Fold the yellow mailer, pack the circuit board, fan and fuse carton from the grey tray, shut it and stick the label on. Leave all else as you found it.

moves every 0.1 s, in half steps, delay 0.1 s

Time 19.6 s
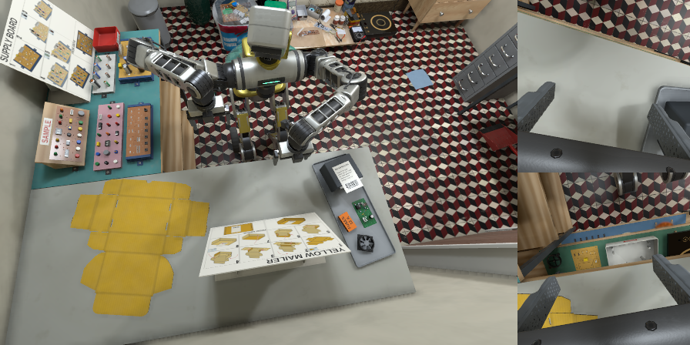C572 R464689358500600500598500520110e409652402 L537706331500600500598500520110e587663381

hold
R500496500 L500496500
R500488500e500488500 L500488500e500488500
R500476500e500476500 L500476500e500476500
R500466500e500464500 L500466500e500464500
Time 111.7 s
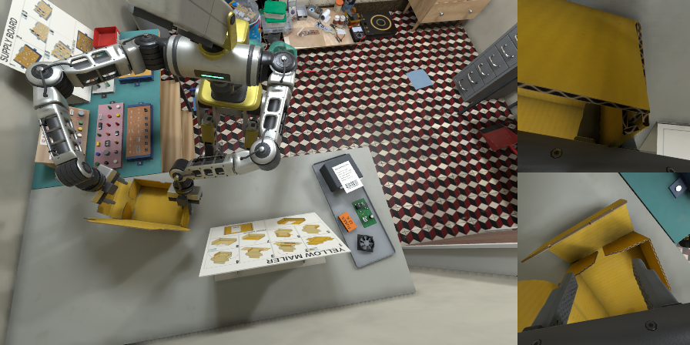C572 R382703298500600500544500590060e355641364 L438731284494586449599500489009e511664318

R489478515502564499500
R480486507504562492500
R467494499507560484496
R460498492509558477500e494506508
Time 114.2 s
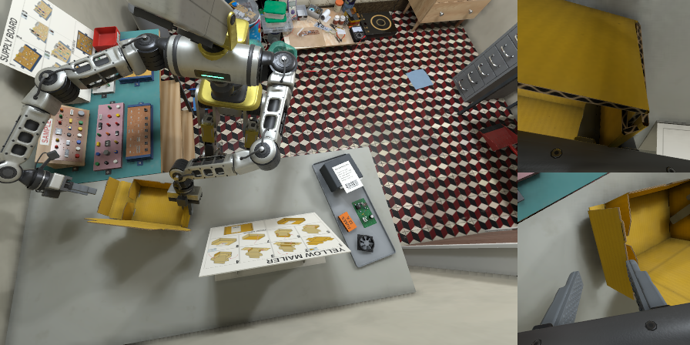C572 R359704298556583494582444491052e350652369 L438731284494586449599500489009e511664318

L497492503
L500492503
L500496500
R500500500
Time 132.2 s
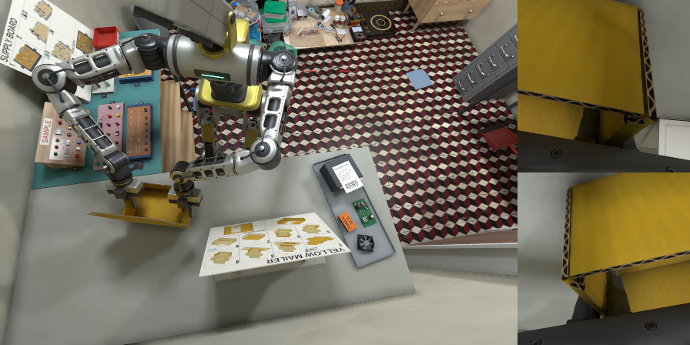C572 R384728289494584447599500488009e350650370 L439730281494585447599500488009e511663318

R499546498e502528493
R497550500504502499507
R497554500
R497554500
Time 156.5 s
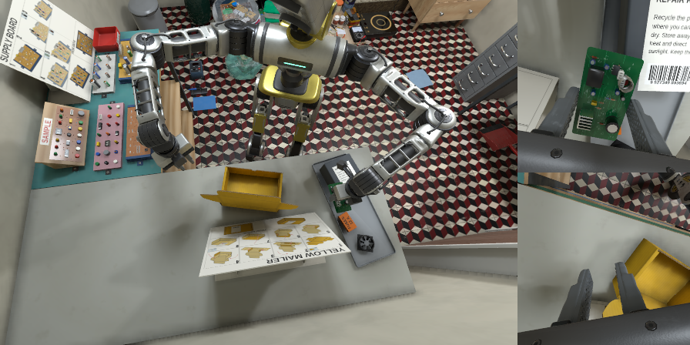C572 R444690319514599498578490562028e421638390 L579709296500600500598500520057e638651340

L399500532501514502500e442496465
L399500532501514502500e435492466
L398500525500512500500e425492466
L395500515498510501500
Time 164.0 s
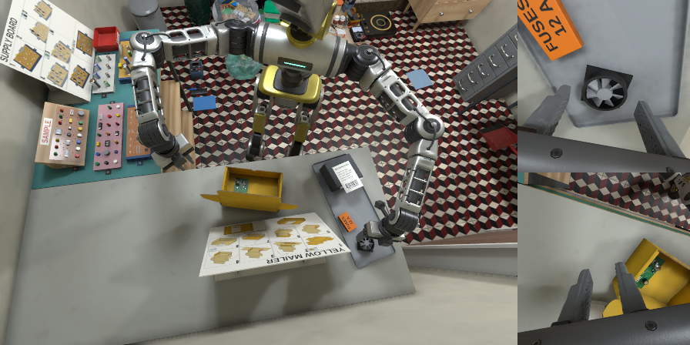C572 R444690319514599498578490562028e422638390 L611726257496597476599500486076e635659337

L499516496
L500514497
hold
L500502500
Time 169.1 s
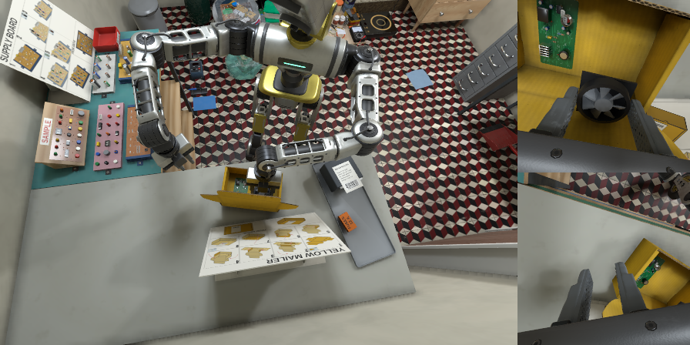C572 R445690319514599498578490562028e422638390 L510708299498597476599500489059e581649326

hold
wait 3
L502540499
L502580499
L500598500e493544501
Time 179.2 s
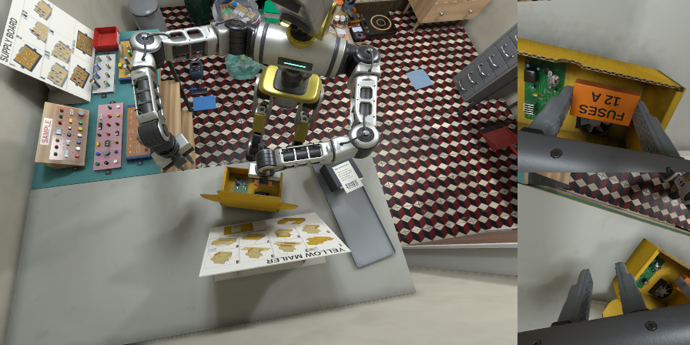C572 R444690319514599498578490562028e422638390 L512722313500600501599500488069e582656326

L500530500
L500514500
L500510500500500500510e497498500
L500506500
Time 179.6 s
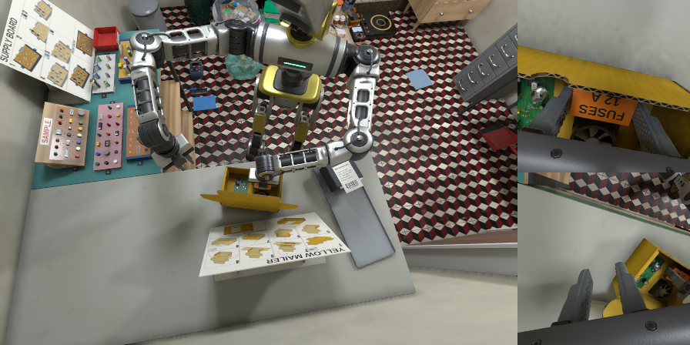C572 R444690319514599498578490562028e422638390 L512732314500600500599500488069e581661326

hold
hold
hold
hold
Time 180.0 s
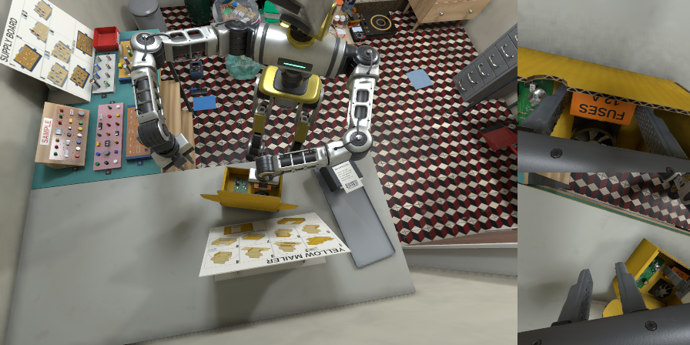C572 R444690319514599498578490562028e422638390 L512732314500600500599500488079e580660326

R500496500e498494501 L500496500e500496500
R500484500e498482501 L500484500e500482500
R500468500e498468501 L500468500e500468500
R500454500e500458500 L500454500e502458499
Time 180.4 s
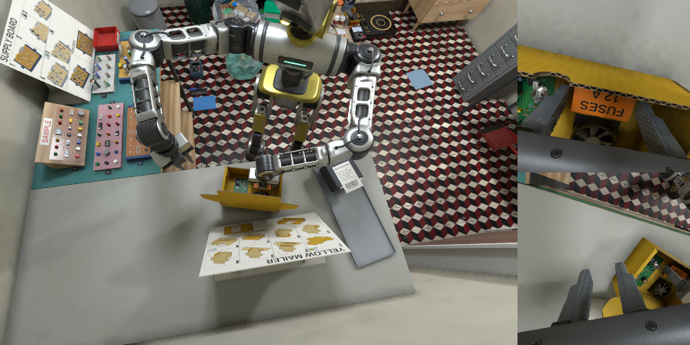C572 R444687319514599498578490562028e422636390 L512730313500600500599500488079e580659326

R500448500e500454500 L500446500e502452499
R500450500e500454500 L500450500e502452499
R500456500e500454500 L500456500e500456500
R500466500e498458501 L500466500e500460500
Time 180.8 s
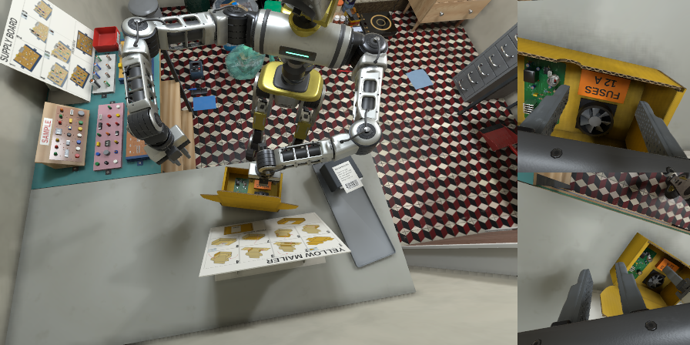C572 R444676319514599498578490562028e422627390 L512719314500600500599500488079e581649326

R500482500e498472501 L500482500e500474500
hold
hold
hold
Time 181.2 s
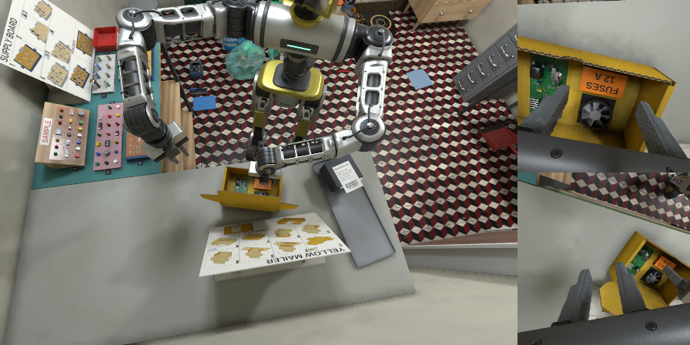C572 R444673319514599498578490562028e421621390 L512716314500600501599500488079e580643326

hold
R519504492497474500500 L507466496498512501497
R537510482493448501500 L516436492497526503489
R545512478490438501500 L528436487497540503500
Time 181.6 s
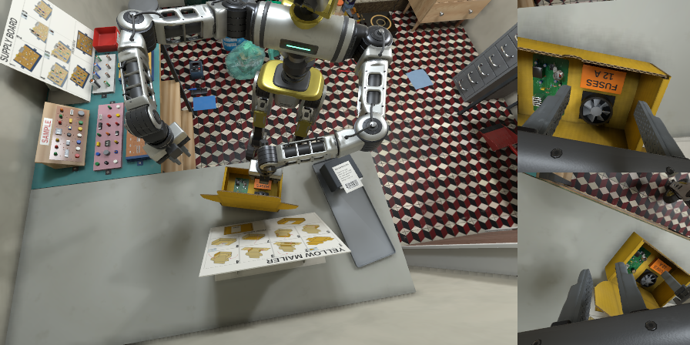C572 R447674318514599499569491572028e422621389 L512711313500600500598500482068e581642326

R545510478490438501500 L535450486498554504493
R543514480493440501500e520502471 L538456484497560505500
R543512474493442501500e524500467 L540458482497562505492
R534510456494454500500 L541458484495562504500
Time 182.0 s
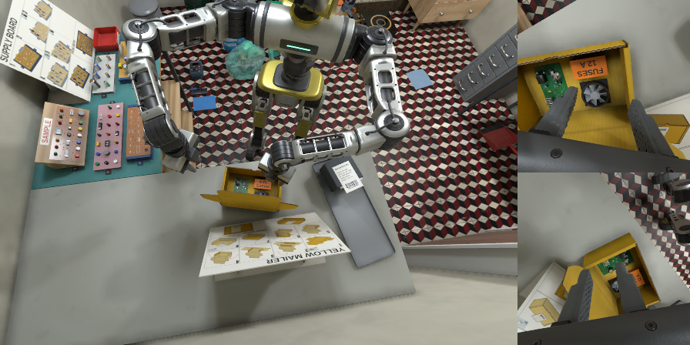C572 R456677313514599499530497595028e426623383 L520700310495600498584503445053e591636325

R523508437497472500500 L540458485495560504493e544478502
R511506420500486500500 L537460485498556504500e544476505
R506502411 L532462486498554504492e542486507
R504502434501500502500 L534464487495554504500e536492506
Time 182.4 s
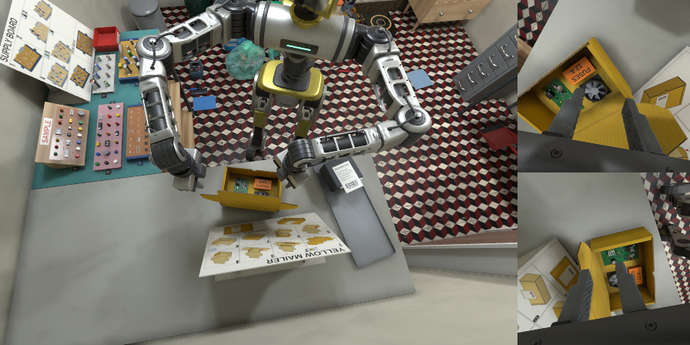C572 R461678299515599500511498599028e436624371 L528691306491600498552503415038e602632325

R501500470 L537460485495558504493e538490508
R497500497500502500500 L540456485497560505500e539488509
L538456486497560505497
L528466471497552503500
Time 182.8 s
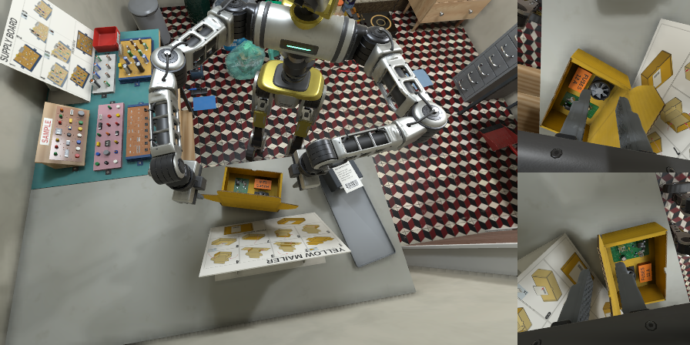C572 R461678293515599501511497599028e445626364 L536682303487599500512502401028e611630327

L510478447498536501500
R499500498 L491490424503520500500
L478500409
L479504429
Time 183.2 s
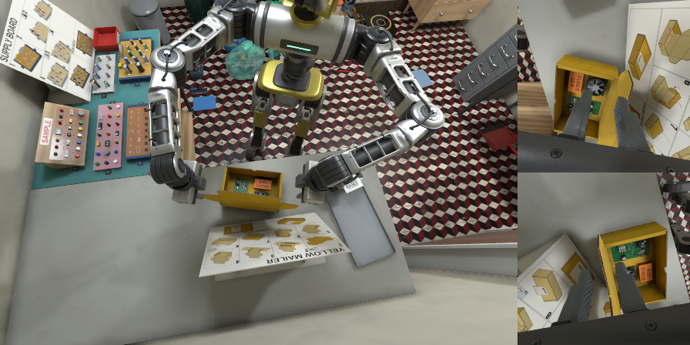C572 R461678293514599501512497599028e445626364 L538678291486599504488502401028e609629327

L490502466500500500500
hold
L500500500
hold
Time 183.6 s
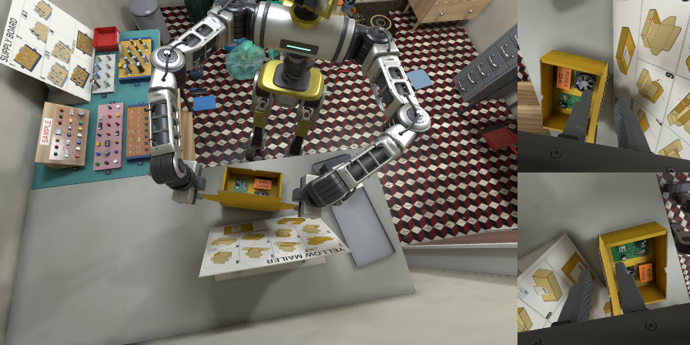C572 R461678293514599501512497599028e445626364 L536678284486599504488503401028e600630325

hold
hold
L499500498
hold
hold
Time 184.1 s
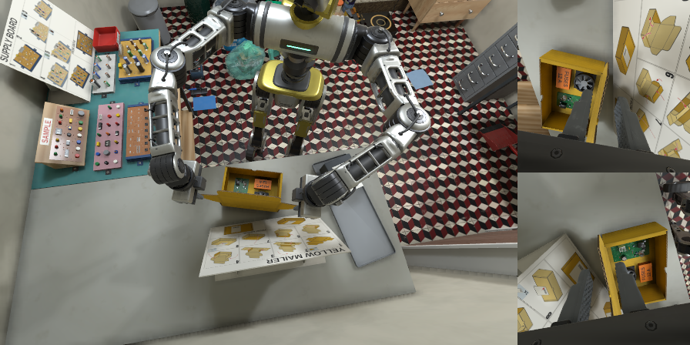C572 R461678293514599501512497599028e445626364 L536678284486599504488502401028e600630325

hold
R506534500 L494534502
R510568499 L491570505500498500500e497524497
R512584498 L490586503
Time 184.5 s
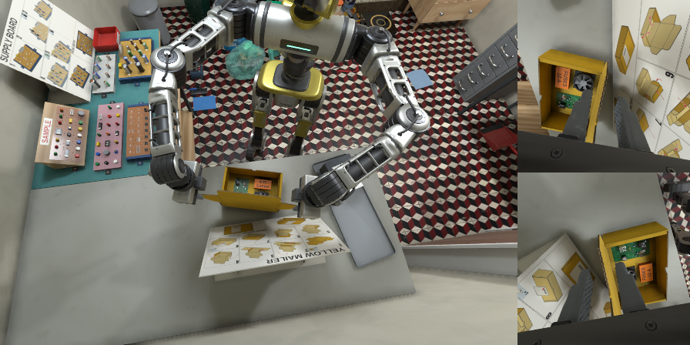C572 R462681293514599501512497599028e445627364 L535681284486599504488502401028e600632325

R512576498500498500497 L490576503500500500497
R508548501 L493546504500500500500
R503516500500500500497 L498516501500500500497
hold
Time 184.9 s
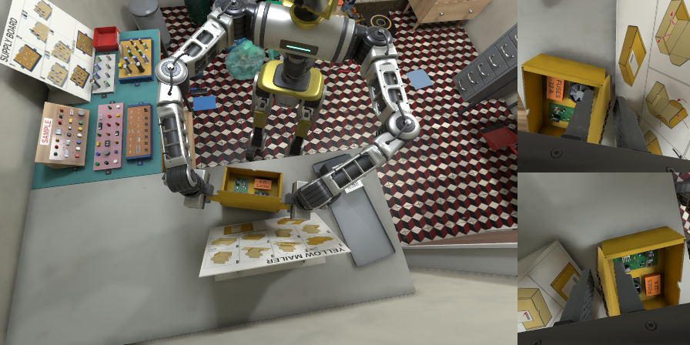C572 R464696292514599502511497599025e445635363 L533696285486599504489503401025e599638325

R500498500500500500497 L500498500500500500497
hold
R500500500500500500497 L500498500500500500497
hold
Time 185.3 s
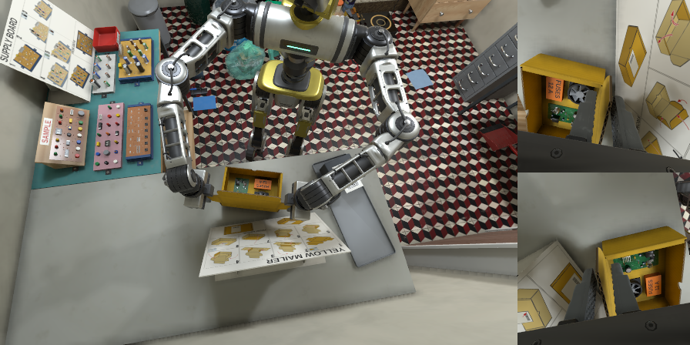C572 R464696292514599501511497599019e445635363 L533696285486599504489503401019e599638325

R500500500500500500497 L500500500500500500497
hold
R500500500500500500497 L500500500500500500497
hold
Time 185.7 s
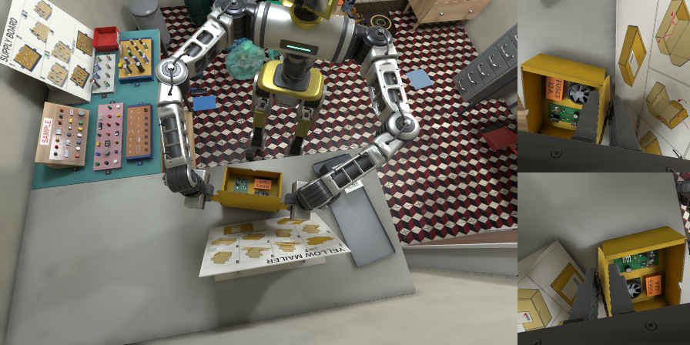C572 R464696292514599501511497599013e445635363 L533696285486599504489503401013e599638325

R500500500500500500497 L500500500500500500497
hold
R500500500500500500497 L500500500500500500497
hold
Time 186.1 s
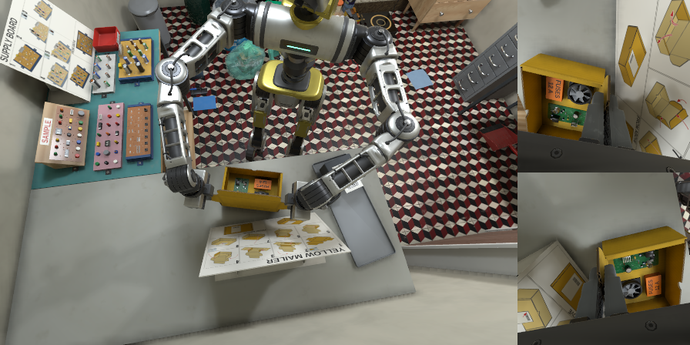C572 R464696292514599501511497599004e445635363 L533696285486599504489503401003e599638325

hold
hold
R501500502500504500500 L501500502500496500500
R503500510497526500506e477486516 L501500510497472500506
R505500519496552501500 L500500521494448500500
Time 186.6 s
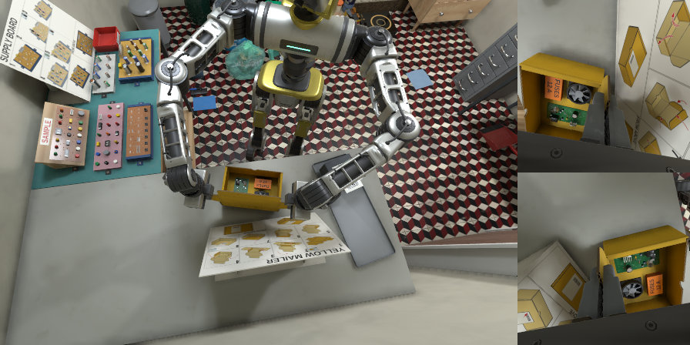C572 R464696293514599500515497599002e444634363 L533696285486599503493502400002e599638325

R509500526493568501500 L498502528491434502500
R512502529490572501500 L494502531490428503500
R514504530487574497500e460478539 L489504530490424506500e515486506
R519506529486576496500 L487506532488424507500
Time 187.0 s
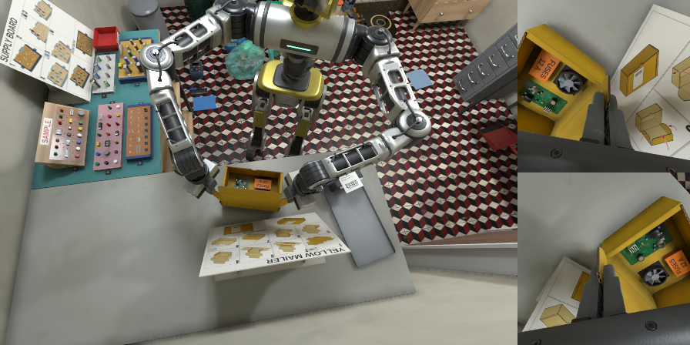C572 R466696298511599487560504580002e435631371 L533696291486598489541496409002e606636326

R522506526484576493500 L484508531485424510506
R523508525482574491500 L483510530483426511500
R525510524480572488500 L481512527482428515500
R525512521476570486500 L479512525480432517500
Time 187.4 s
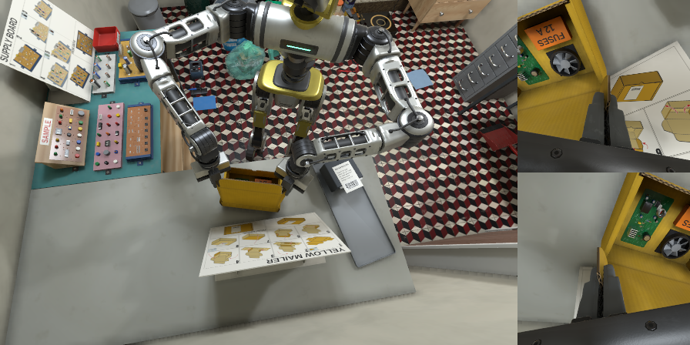C572 R470698304503595469593508536002e429627378 L529698297490595470583492445003e606635326

R524514519474562485500e494502508 L481514521479438518500
R521516516472554485500 L483516520475446521500
R517518514470542486500 L487518519473458520500
R512520514468530490500e493518504 L491520518470470517500e472518498
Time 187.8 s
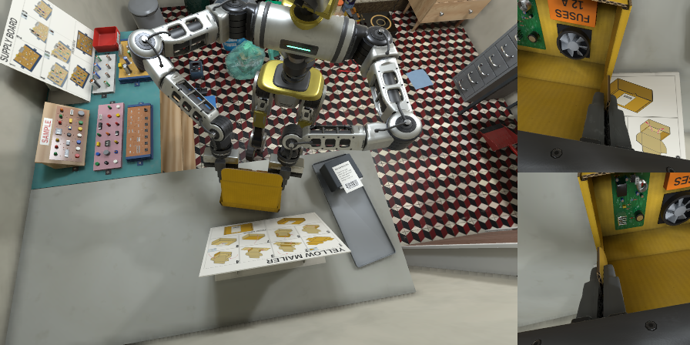C572 R475701308495587450600501491002e427628380 L526701302494587450599500487003e601638325

R506524513468516496500e486538512 L494524515468484511500
R503526513464504501500e483554517 L499526514465496505500
R499526514464496507506 L503526513463504500500
R499524511468492509500 L505524512466508497500
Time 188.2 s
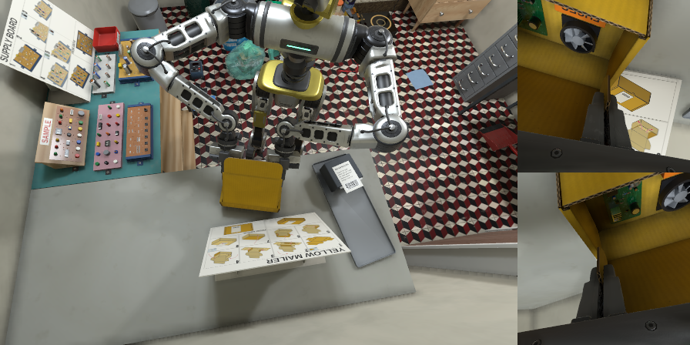C572 R476705311491570430598496483002e424636382 L525706305493571430600505495003e595642325

R499516508481494505500 L502516506479506497500
R500506503
L500500500
hold
hold
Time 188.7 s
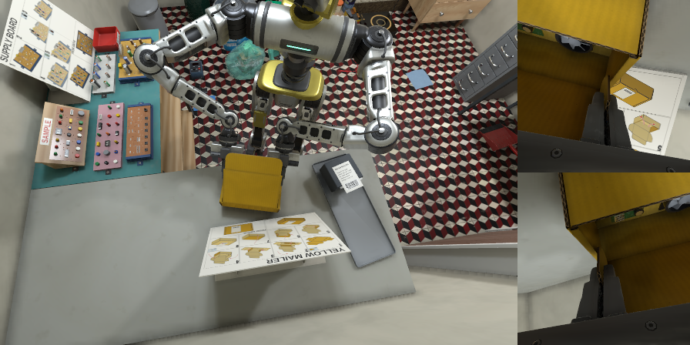C572 R476708312491561422599497486002e423643385 L526708307492561422600503491003e592646325

hold
R502500499500500500490 L500500500498500501513
hold
hold
hold
